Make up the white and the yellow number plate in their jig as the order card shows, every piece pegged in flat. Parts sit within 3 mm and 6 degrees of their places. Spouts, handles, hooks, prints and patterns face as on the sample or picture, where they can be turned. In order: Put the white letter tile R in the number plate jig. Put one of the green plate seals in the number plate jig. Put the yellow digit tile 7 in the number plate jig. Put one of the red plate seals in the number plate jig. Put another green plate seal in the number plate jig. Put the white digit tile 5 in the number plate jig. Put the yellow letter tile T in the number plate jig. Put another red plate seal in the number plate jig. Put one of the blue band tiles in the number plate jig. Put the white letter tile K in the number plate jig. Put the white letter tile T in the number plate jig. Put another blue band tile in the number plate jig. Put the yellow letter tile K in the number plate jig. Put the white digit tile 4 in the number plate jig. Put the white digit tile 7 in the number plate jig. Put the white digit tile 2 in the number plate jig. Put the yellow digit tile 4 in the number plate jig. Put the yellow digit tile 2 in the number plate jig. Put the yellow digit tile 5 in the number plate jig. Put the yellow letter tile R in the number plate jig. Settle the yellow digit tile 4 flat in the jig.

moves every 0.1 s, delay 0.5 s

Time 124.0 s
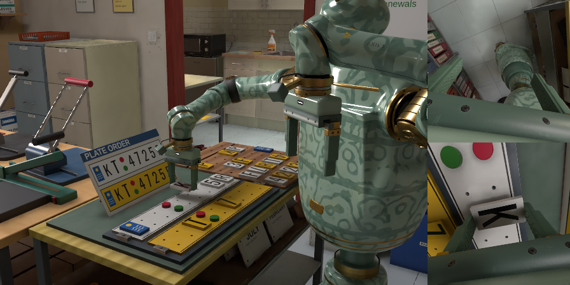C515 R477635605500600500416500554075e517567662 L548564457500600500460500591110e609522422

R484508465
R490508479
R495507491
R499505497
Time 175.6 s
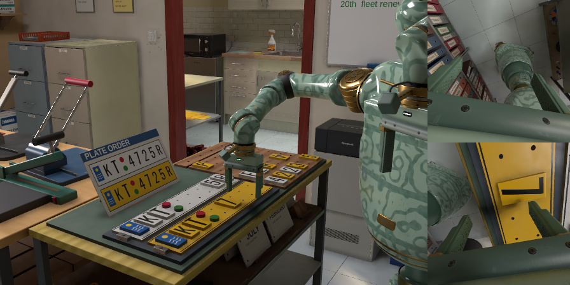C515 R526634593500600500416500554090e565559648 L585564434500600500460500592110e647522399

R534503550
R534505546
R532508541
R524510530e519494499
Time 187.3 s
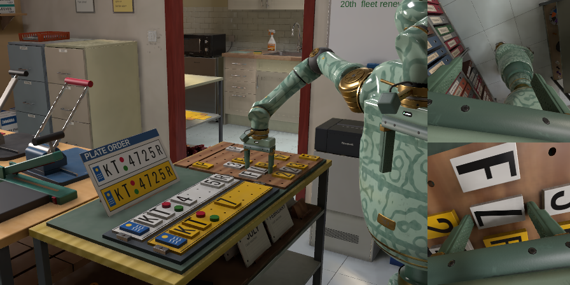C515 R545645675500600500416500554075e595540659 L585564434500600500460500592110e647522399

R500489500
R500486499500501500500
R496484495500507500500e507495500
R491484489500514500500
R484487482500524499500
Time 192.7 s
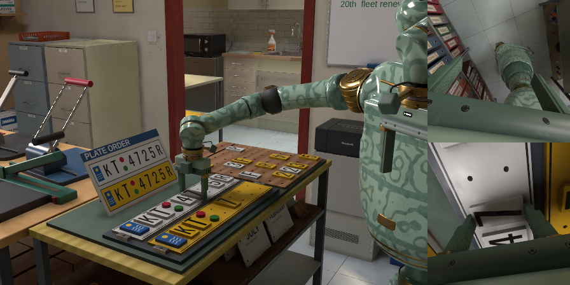C515 R486643609500600500584500446075e551569635 L585564434500600500460500592110e647522399

R501490501
R502488502
R508487506
R516488511500500499503
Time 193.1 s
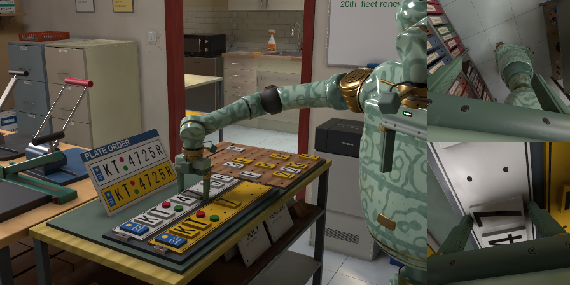C515 R486643609500600500584500446088e551569635 L585564434500600500460500592110e647522399

R528491520
R539494528
R545496532
R548498534499500500500
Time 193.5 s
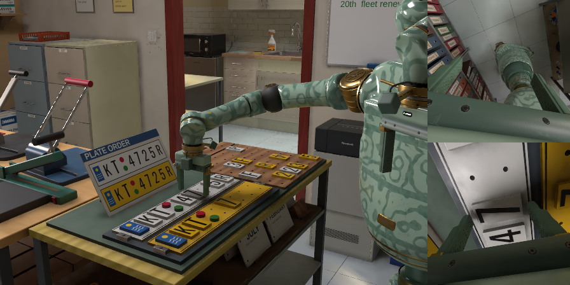C515 R487639609500600500584501446088e552567636 L585564434500600500460500592110e647522399

R549500535
R549501535
R549501535e539470512
R549500535e540474509
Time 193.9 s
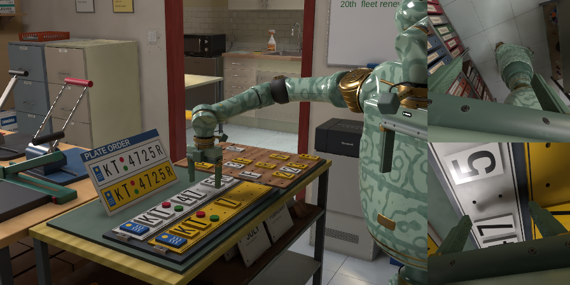C515 R498635617500600501584500446091e562561645 L585564434500600500460500592110e647522399

R548500535
R548500535
R548500535500501500500
R548500535e535482498
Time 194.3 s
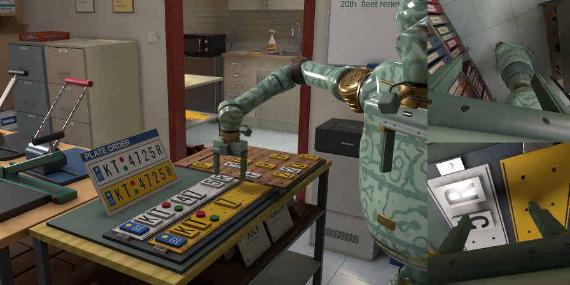C515 R519635632500600500584500446091e579546655 L585564434500600500460500592110e647522399

R548501535e535487497
R547502534e533491497
R544504532e528494497
R540507529501500500500e523499497
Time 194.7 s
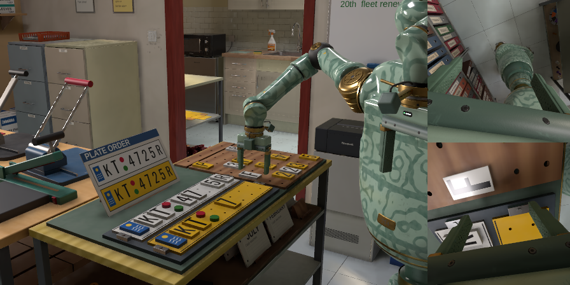C515 R540635648500600500584500446091e596535658 L585564434500600500460500592110e647522399

R529509521
R518509514
R509507507
R503505502
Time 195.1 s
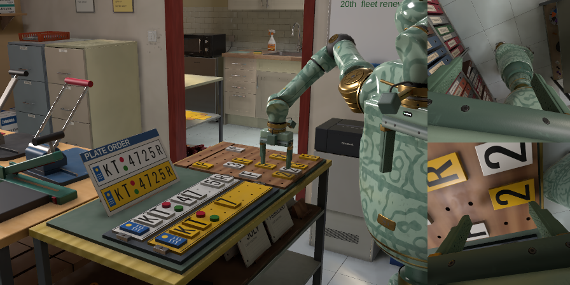C515 R561635663500600499584500446091e612529657 L585564434500600500460500592110e647522399

hold
R500501500
R500500500
hold
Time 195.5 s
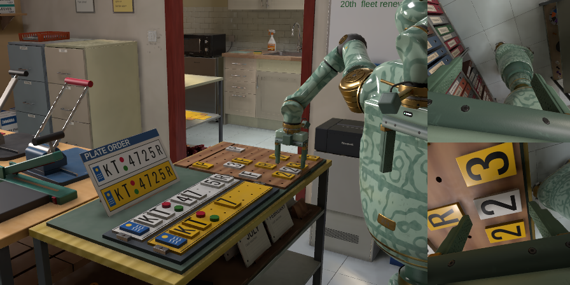C515 R575639673499600500584500446091e619529656 L585564434500600500460500592110e647522399

hold
hold
R499503499
R499506499
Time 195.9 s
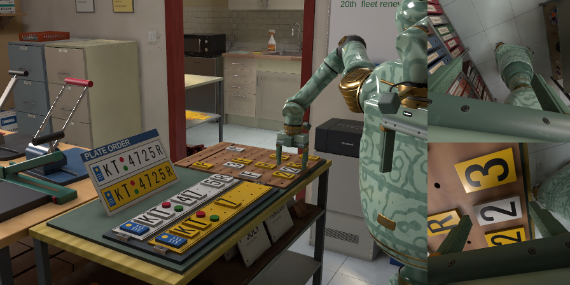C515 R576640673500600500584500446091e619530656 L585564434500600500460500592110e647522399

R499508499500499500500
R499508500
R500506500
R501504500500500500460
R500502500500500500460
R500500500500500500460
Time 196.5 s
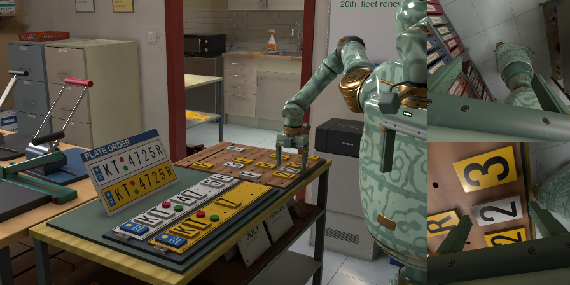C515 R575642673500600500584500446091e618531657 L585564434500600500460500592110e647522399

R500500500500500500490
R500500500500500500490
R500497500500500500490
R500494500
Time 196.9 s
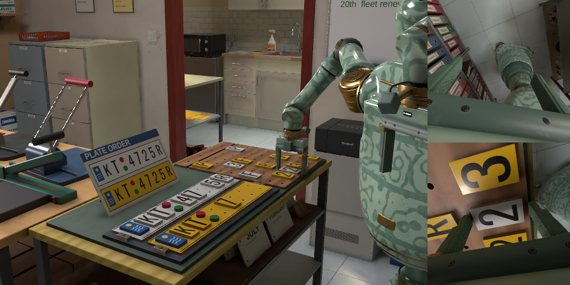C515 R575645673500600500584500446077e616532657 L585564434500600500460500592110e647522399

R500489500
R499486499
R493484495
R484485489e497494499
R472488482e488498501
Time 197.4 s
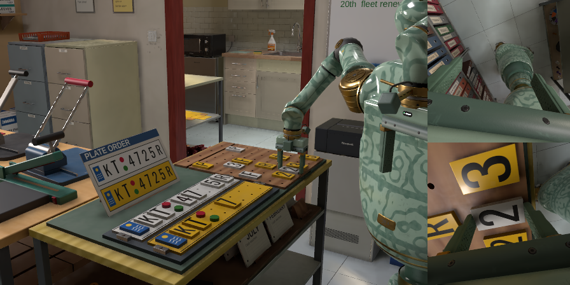C515 R575644673500600500584500446075e616532657 L585564434500600500460500592110e647522399

R461492475e477502503
R455496471e471507504
R452498468
R451499468
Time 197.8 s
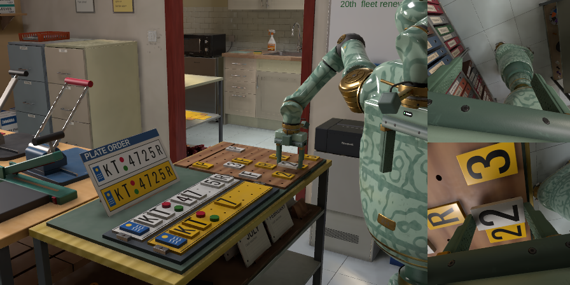C515 R573638671500600500584500446075e617529656 L585564434500600500460500592110e647522399

R451499468500500500500
R451499468
R452499469
R451499468
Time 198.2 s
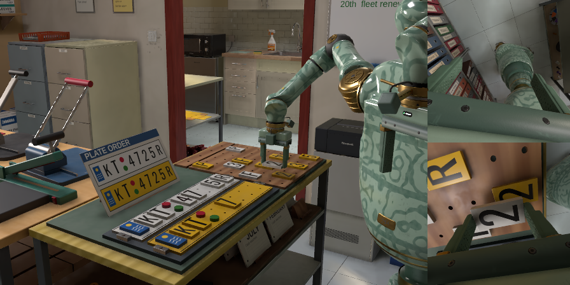C515 R555635660500600500584500446075e609529657 L585564434500600500460500592110e647522399

R451499468
R451500469
R451501469
R454503470
